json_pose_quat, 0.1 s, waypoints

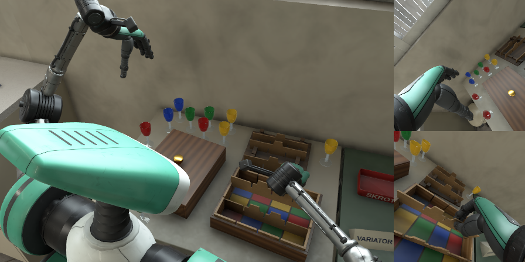R 537 -204 104, 9 0 -100, 99 6 9, 0, tips 15 39 124, 23 52 125, 6 53 125, -10 43 56, -22 42 51. L 517 265 395, 0 1 -100, -100 0 0, 96, tips 15 12 123, 21 -106 124, 4 -106 125, -13 -107 122, -28 -104 102. Base. Camera -97 -338 880, 62 42 -66, 53 -85 -4
{"right": {"position": [0.537, -0.204, 0.104], "rotation": [0.032, 0.686, 0.726, 0.029], "gripper": 0.000, "thumb": [0.015, 0.039, 0.124], "index": [0.023, 0.052, 0.125], "middle": [0.006, 0.053, 0.125], "ring": [-0.010, 0.043, 0.056], "little": [-0.022, 0.042, 0.051]}, "left": {"position": [0.517, 0.265, 0.395], "rotation": [0.004, -0.709, 0.705, 0.001], "gripper": 0.096, "thumb": [0.015, 0.012, 0.123], "index": [0.021, -0.106, 0.124], "middle": [0.004, -0.106, 0.125], "ring": [-0.013, -0.107, 0.122], "little": [-0.028, -0.104, 0.102]}, "base": [0.000, 0.000, 0.000]}

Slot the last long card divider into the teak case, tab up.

{"right": {"position": [0.537, -0.204, 0.083], "rotation": [0.036, 0.685, 0.727, 0.023], "thumb": [0.016, 0.047, 0.121], "index": [0.022, 0.046, 0.123], "middle": [0.006, 0.049, 0.123], "ring": [-0.010, 0.042, 0.056], "little": [-0.021, 0.041, 0.051]}, "left": {"position": [0.517, 0.264, 0.396], "rotation": [0.002, -0.708, 0.706, 0.002]}}
